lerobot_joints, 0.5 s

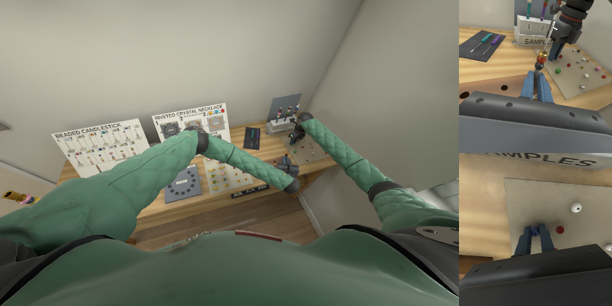R joints 26 43 -35 82 49 -85 -13, 766 -464 17, 0 0 -100, 53 -85 0, 18. L joints 60 -9 -120 85 -10 -88 -65, 604 -355 73, 92 -20 -33, -21 -98 0, 9. Torso joints 900. Base. Camera 135 -10 847, 56 -2 -83, -4 -100 0
{"right_j1.pos": 26.5, "right_j2.pos": 42.8, "right_j3.pos": -35.1, "right_j4.pos": 82.1, "right_j5.pos": 48.9, "right_j6.pos": -85.5, "right_j7.pos": -12.9, "right_grip.pos": 16, "left_j1.pos": 60.0, "left_j2.pos": -9.1, "left_j3.pos": -120.2, "left_j4.pos": 84.9, "left_j5.pos": -10.3, "left_j6.pos": -88.0, "left_j7.pos": -65.0, "left_grip.pos": 9, "t1.pos": 900.3, "forward.pos": 0.0, "left.pos": 0.0, "turn_left.pos": 0.0}

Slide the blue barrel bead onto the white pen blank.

{"right_j1.pos": 24.8, "right_j2.pos": 46.7, "right_j3.pos": -33.0, "right_j4.pos": 94.2, "right_j5.pos": 51.3, "right_j6.pos": -92.0, "right_j7.pos": -6.8, "right_grip.pos": 13, "left_j1.pos": 59.9, "left_j2.pos": -9.1, "left_j3.pos": -120.1, "left_j4.pos": 84.9, "left_j5.pos": -9.9, "left_j6.pos": -87.7, "left_j7.pos": -65.1, "left_grip.pos": 0, "t1.pos": 899.9, "forward.pos": 0.0, "left.pos": 0.0, "turn_left.pos": 0.0}
